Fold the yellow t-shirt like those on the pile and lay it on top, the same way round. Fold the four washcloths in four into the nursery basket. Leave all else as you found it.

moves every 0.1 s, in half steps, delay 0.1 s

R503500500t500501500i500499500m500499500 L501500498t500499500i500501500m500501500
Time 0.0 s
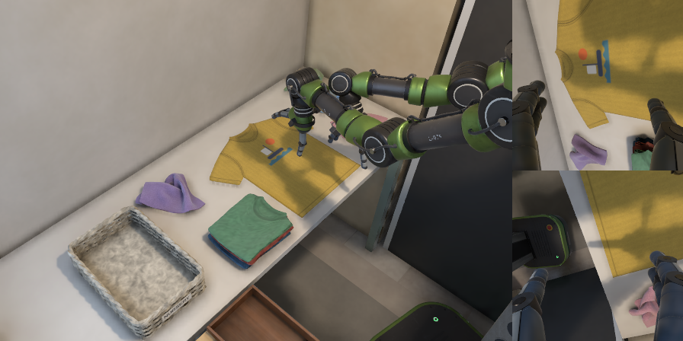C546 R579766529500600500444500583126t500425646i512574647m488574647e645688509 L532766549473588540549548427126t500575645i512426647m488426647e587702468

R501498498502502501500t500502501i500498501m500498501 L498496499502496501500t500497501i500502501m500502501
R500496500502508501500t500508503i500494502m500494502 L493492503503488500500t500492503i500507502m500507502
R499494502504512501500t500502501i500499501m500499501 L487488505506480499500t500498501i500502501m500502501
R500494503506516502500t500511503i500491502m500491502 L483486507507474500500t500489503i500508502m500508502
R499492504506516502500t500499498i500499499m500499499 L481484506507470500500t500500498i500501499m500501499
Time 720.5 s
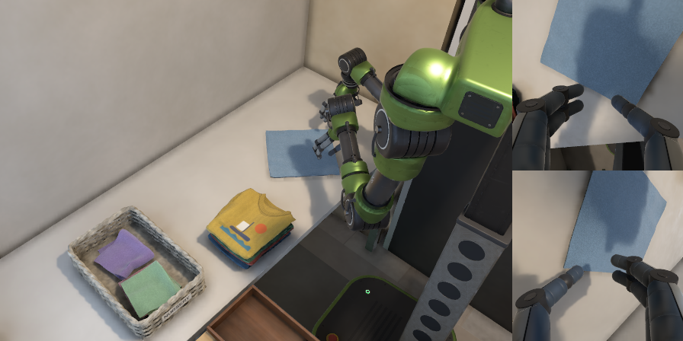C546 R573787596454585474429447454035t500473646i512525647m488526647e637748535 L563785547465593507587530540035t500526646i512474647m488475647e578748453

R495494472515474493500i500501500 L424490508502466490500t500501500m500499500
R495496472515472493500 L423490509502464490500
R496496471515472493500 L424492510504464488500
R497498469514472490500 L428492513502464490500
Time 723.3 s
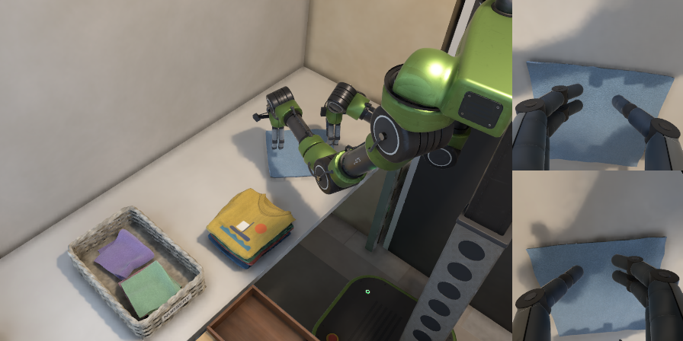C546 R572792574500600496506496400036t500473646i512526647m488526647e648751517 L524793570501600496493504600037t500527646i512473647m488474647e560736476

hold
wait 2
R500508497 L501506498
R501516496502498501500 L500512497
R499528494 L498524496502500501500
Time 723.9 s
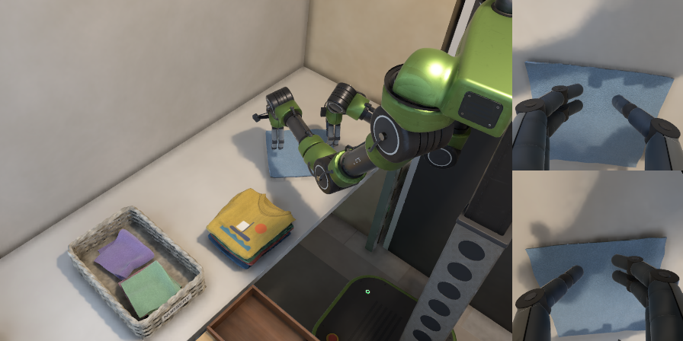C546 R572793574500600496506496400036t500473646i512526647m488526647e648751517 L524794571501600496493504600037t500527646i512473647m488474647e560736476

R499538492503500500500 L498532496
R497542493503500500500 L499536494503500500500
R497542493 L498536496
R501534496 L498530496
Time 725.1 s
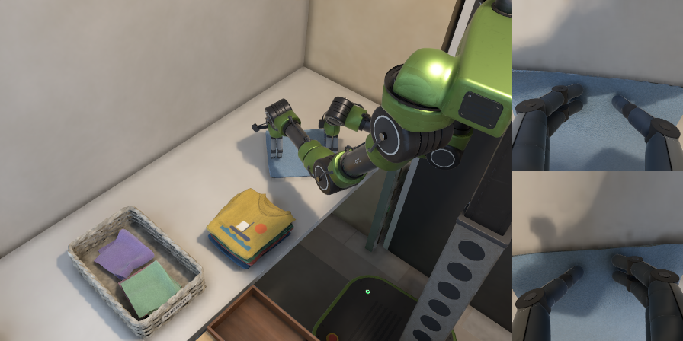C546 R571804573500600498507498400036t500473646i512526647m488526647e649751516 L523804570500600498493502600036t500527646i512473647m488474647e560737476

Rm500501500
Ri500501500 Lt500501500
Rt500498500
hold
Rm500501500 Lt500501500
Rt500499500i500500499m500499500 Lt500499500i500501500m500501500
Rt500504499i500497499m500497499 Li500502500
Rt500507499i500494499m500494499 Lt500498499i500503499m500503499
Rt500511497i500491499m500491498 Lt500494499i500505499m500505499
Rt500513497i500490498m500490498 Lt500491498i500507498m500507498
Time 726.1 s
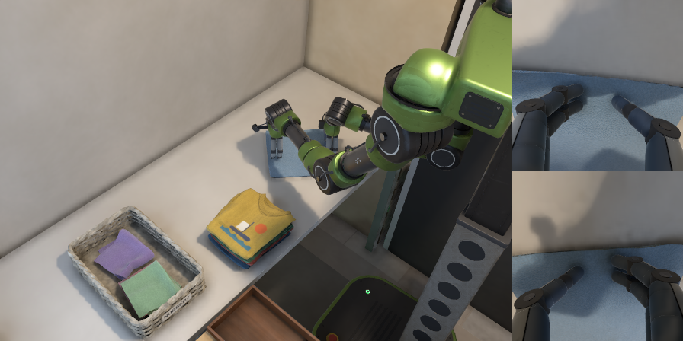C546 R571805573499600498507498400032t500475644i512524646m488524646e649751516 L523804570500600498493502600035t500527645i512474647m488474647e560736476

Rt500511497i500491498m500491498 Lt500488497i500510498m500510498
Rt500505499i500495499 Lt500487496i500511497m500511497
Rt500500501i500498501m500498500
Rt500498502i500500501m500500501 Lt500496500i500505500m500505500
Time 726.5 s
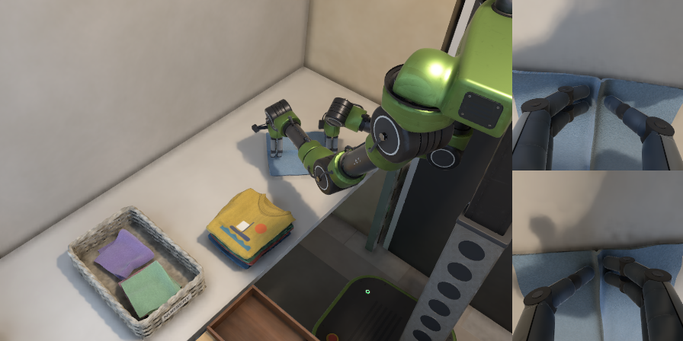C546 R571805573500600498507498400009t500488641i512515644m488514644e649751516 L523805570500600498493502600014t500515642i512483644m488484644e560737476

Rt500496502i500502501m500502501 Lt500501502i500501501m500501501
Rt500495503i500503502m500503502 Lt500503502i500499501m500499501
Rt500494503i500505502m500505502 Lt500504502i500497501m500497501
Rt500496502i500504502m500504502 Lt500505502i500496502m500496502
Rt500501500i500500501m500499500 Lt500506502i500496502m500496502
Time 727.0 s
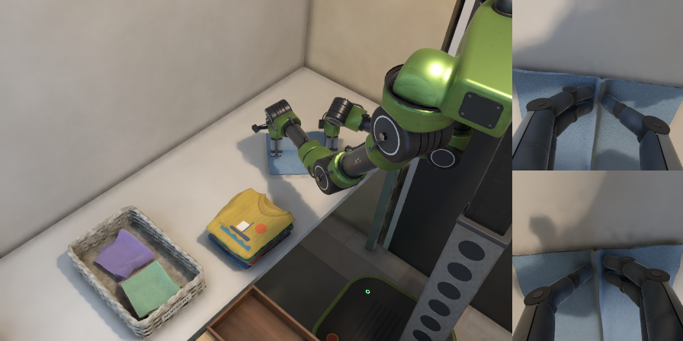C546 R571805573499600498507498400015t500484644i512516645m488516646e649751516 L523805570500600498493502600010t500513643i512486644m488487645e560736476

Rt500505498i500496499m500496499 Li500496502m500496502
Rt500510496i500492497m500492497 Lt500498500i500501500m500501500
Rt500511496i500491497m500491497 Lt500491497i500506498m500506498
Lt500487495i500509497m500510497
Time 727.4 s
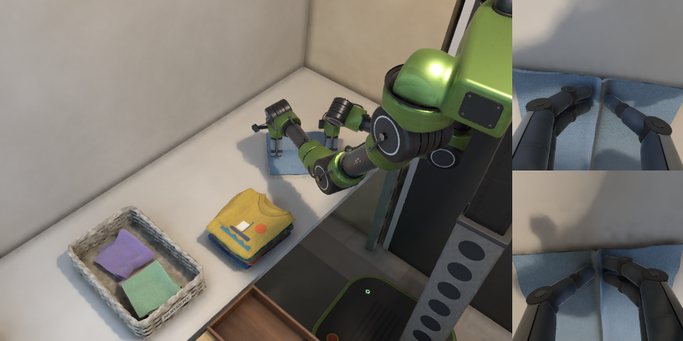C546 R571805573500600498507498400005t500490642i512512644m488512644e649751516 L523805570500600498493502600014t500516644i512485646m488485646e560736476

Ri500495499m500495499 Lt500487494i500510496m500511496
Rm500495499 Lt500491496i500508497
Rt500507497i500494498m500494498 Lt500491496i500508497m500508497
Rt500511495i500491497m500491497 Lt500489496i500508498m500509497
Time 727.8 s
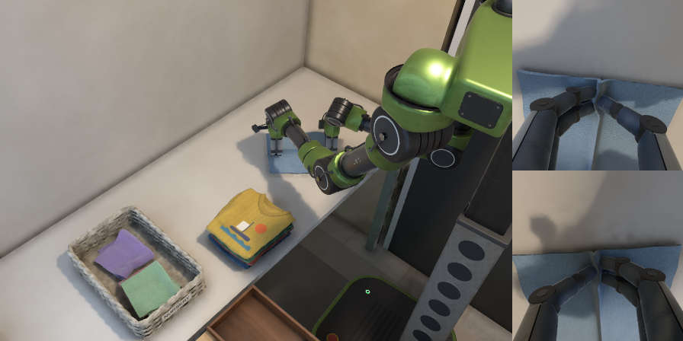C546 R571805573500600497507498400001t500492642i512510644m488509644e649751516 L523805570500600498493502600000t500508642i512491644m488491644e560737476

Rt500514494i500489496m500489496 Lt500486493i500511496m500511495
Rt500518491i500486494m500486494 Lt500482490i500514494m500515493
Rt500520489i500483493m500483493 Lt500480489i500516493m500517492
Rt500521488i500482492m500482492 Lt500479488i500517492m500518492
Rt500522487 Li500517492
Rt500523486i500482491m500481491 Lt500478487i500518491m500518491
hold
Lm500518491
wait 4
R501496498 L500494500
R500488500503500500500 L500488500503500500500
R502476501504500501500 L499474502504500501500
R500464503507502500500i500482491 L499464502507500500500
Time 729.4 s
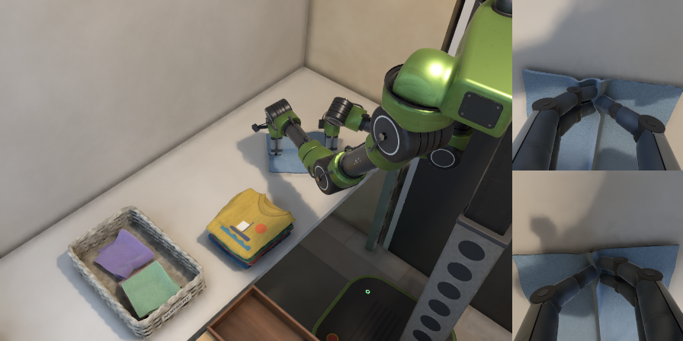C546 R571804573500600498507498400000t500492642i512508644m488508644e649751516 L523804570501600498493502600000t500507642i512492644m488492644e560737476

R500452503509502501500 L499450502507502500500
R500444503510502500500 L499444502509502501500
R500438503512500501500 L498438503512502501500
R501436506512500501500 L498438503512500501500
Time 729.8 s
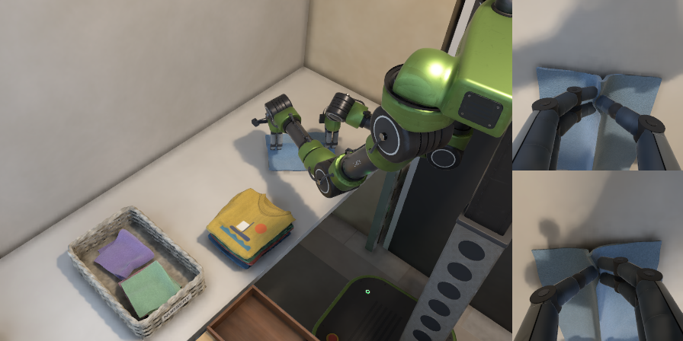C546 R571797574499600502506502400000t500492642i512508644m488508644e649751516 L523797571500600502494498600000t500507642i512492644m488492644e560738474

R501440506512500501500 L497440505512500501500
R500444507512502501500 L498444506512500501500
R499450509512502501500 L496450509512500501500
R498454510512500501500 L495454511512500501500
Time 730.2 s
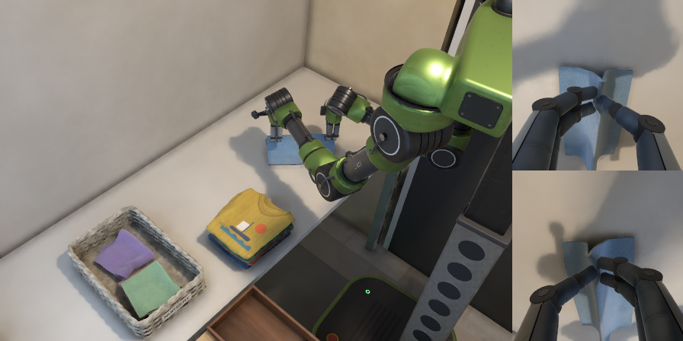C546 R571788575499600509506509401000t500492642i512508644m488508644e649751516 L522788572500600509494491599000t500507642i512492644m488492644e561739472

R497458515513500499500 L495456514512500501500
R496458519513500499500 L495458518512500501500
R497460522513500499500 L493458520513500502500m500518491
R497462522514500500500 L492460521514500500500
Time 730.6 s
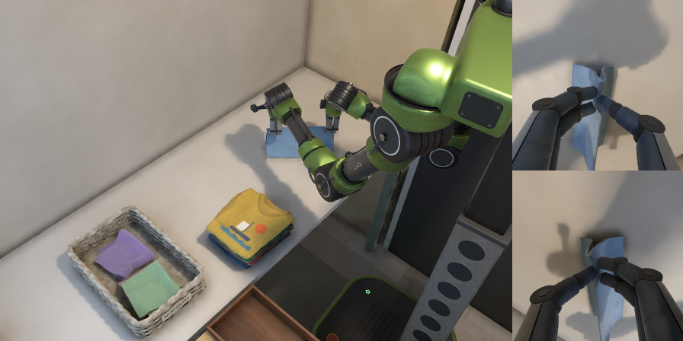C546 R570781578499599515506515401000t500492642i512508644m488508644e648751517 L521781575499599514494486599000t500507642i512492644m488492644e560739472

R495466521513500502500 L493464520514500500500
R496470519514500500500 L495470518514500500500
R497476515514500500500 L494476515514500500500
R498484510514500500500 L495482511514498500500
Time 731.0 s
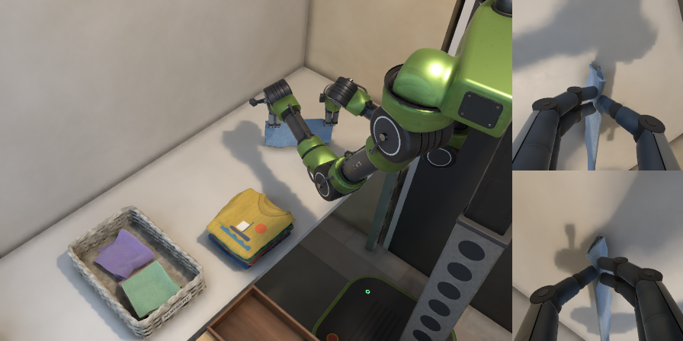C546 R569776581498598522506522403000t500492642i512508644m488508644e646751518 L520776578499598522494478597000t500507642i512492644m488492644e560739472

R500494503514498500500 L496492502514498500500
R502504494514498500500 L499502492513498502500
R504514483514500500500 L500514483513500502500
R503524475514500500500 L503524475516500502500
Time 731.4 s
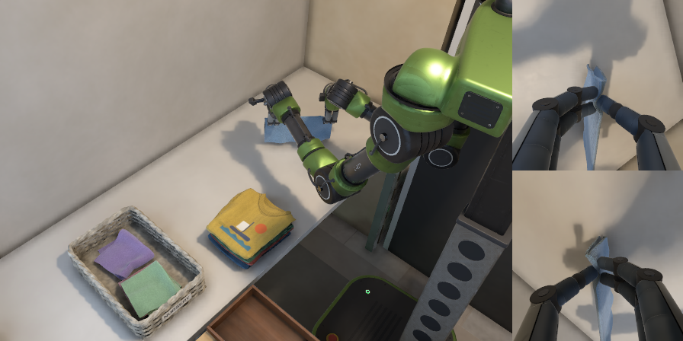C546 R569775582498596529507529404000t500492642i512508644m488508644e647751517 L520775579499596528494472596000t500507642i512492644m488492644e560740471

R505532469513500502500 L502530470516500502500
R504536463513500502500 L504536463514500500500
R506536460513500502500 L503536461513500502500
R506536460513500502500 L502536460512500501500
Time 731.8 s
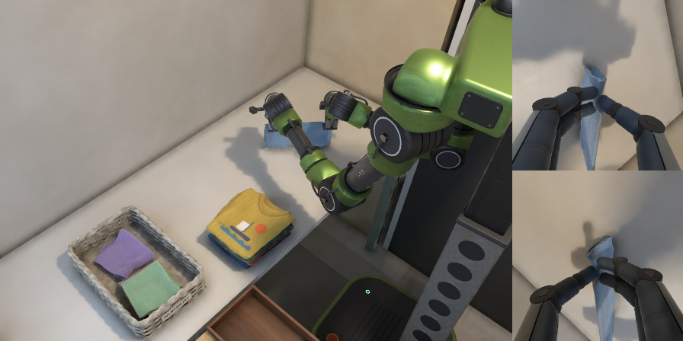C546 R569779578497593535506536407000t500492642i512508644m488508644e651751515 L520779575498593536494464593000t500507642i512492644m488492644e563743464

R505536462512500501500 L500534461512500501500
R505534462512500501500 L502534462512500501500
R505534462510500500500 L502532462512500501500
R505532462510500500500 L502532462
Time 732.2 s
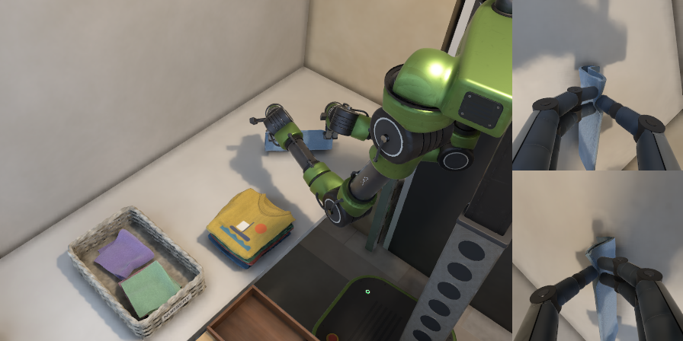C546 R569784572497591542506542409000t500492642i512508644m488508644e655751515 L521784569498591541494459591000t500507642i512493644m488492644e566746457

R506532460509500501500 L502530460509500501500
R504532459507500500500 L502530460509500501500
R506532460507500500500 L503530461509500501500
R506532460507500500500 L503532461509500501500
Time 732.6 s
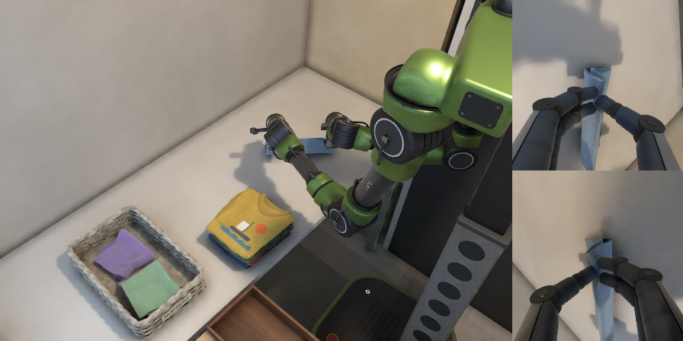C546 R570788567496589546506546411000t500492642i512508644m488508644e658751515 L521788563498589545495455589000t500507642i512493644m488492644e568748450

R506530460507500500500 L502530462
R505530462 L502530462507500500500
R505530462504500501500 L502528462
R505530462504500501500 L502528462507498500500
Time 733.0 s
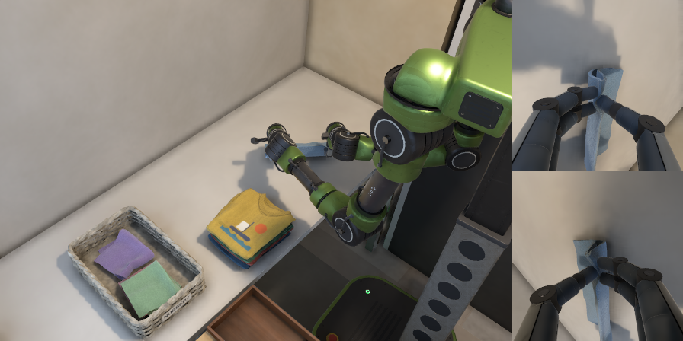C546 R570792561496587549506549413000t500492642i512508644m488508644e659751515 L521793558497587549495451587000t500507642i512493643m488492644e571750444

R506532460504500501500 L502530460
R506532460506500499500 L502530460507500500500
R506532460506500499500 L502530460
R505530462 L502528462504500501500
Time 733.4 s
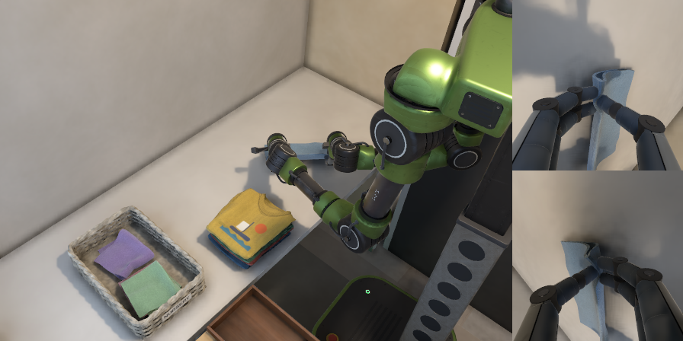C546 R570797556496586551506551414000t500492642i512508644m488508644e660751516 L522797552497586551495449586000t500507642i512493643m488492644e574750439

R505528465504500501500 L503526465504500501500
R505526469 L502524470
R506520475 L500520476
R504516481t500522487i500483492 L501516481t500478487i500517492
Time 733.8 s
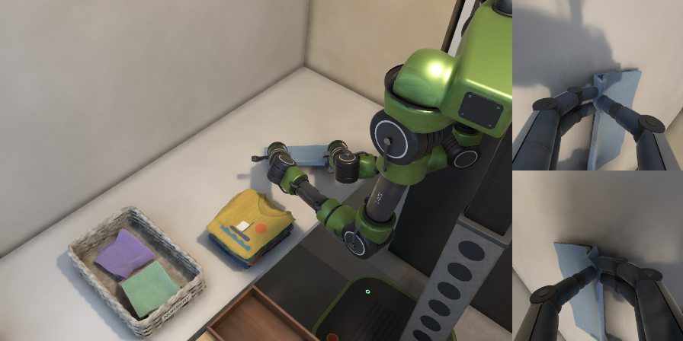C546 R571801551496584553506554416000t500492642i512508644m488508644e659751517 L522800547497585553495447585000t500507642i512493643m488493644e577751436

R504510488t500521488i500484493m500483492 L499508487502498501500t500480488i500515493m500516492
R503506492t500518490i500486494m500486494 L501504491t500482490i500513494m500514494
R503502492t500515492i500489495m500488495 L499500494t500485493i500510496m500511496
Rt500514494i500490496m500490496 L501498496t500487494i500509497m500510496
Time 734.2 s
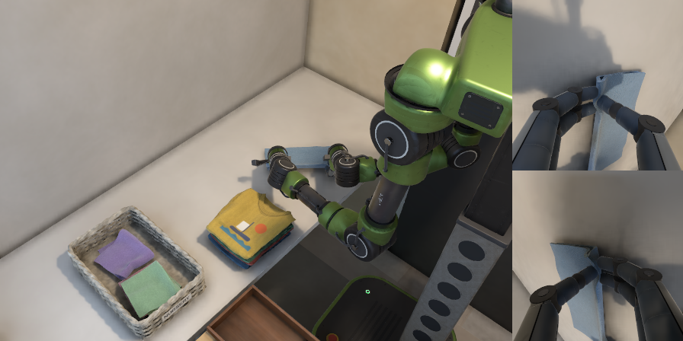C546 R571802549495584554506554416000t500492642i512508644m488508644e658751517 L522802545497584554494446584000t500508642i512493644m488492644e578751434

R503498495t500509496i500494498m500493498 L501498496t500491496i500506498m500506497
R503498495t500499501i500502501m500501501 L501498496t500501501i500498501m500498501
R503498495t500493503i500507502m500506502 L501498496t500508503i500493502m500493502
R502498494t500490503i500509502m500508502 L501498496t500511503i500491502m500491502
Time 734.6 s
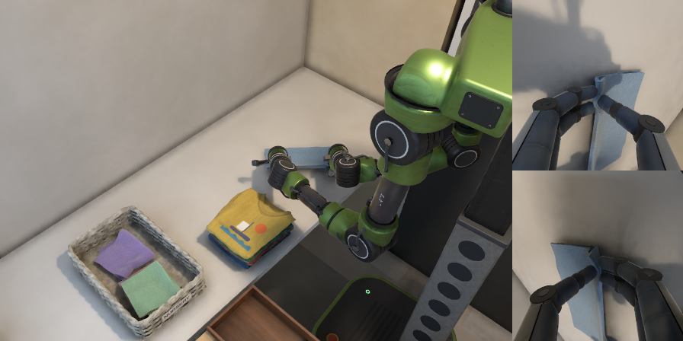C546 R571801548495584553506554416002t500490643i512509645m488510645e659751517 L522801545496584554494446584001t500509643i512491645m488490645e578751433

Rt500490502i500508501m500509501 L502498494t500511502i500491502m500491501
R501498496t500495500m500505500 L502498494t500506501i500495501m500495501
R501498496t500497500i500503500m500504500 Lt500503500i500496500m500497500
R501498496t500497500i500504500m500504500 L501496496t500503500i500496500m500497500
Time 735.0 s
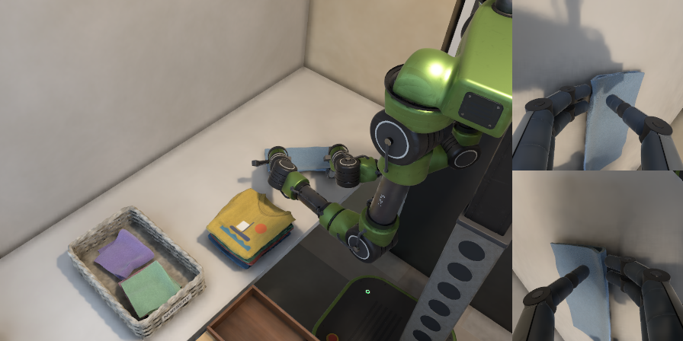C546 R571801547496584553506554416020t500481646i512518646m488518647e659751517 L522801544496584554494446584021t500520646i512482647m488482647e579751433

R501498496t500497500m500503500 L501496496i500497500
R501498496t500496500i500504500m500503500 L501496496t500503500i500496500m500496500
R501496496m500503500 L501498496t500502500
Rm500502500 L501498496
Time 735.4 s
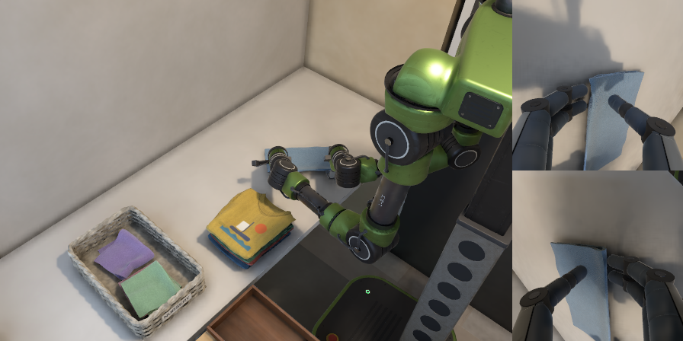C546 R571801547496584553506553416027t500477646i512522646m488521647e659751517 L522800543496584554494446584027t500523646i512478647m488478647e579751432

R502498497
hold
hold
R501500498
hold
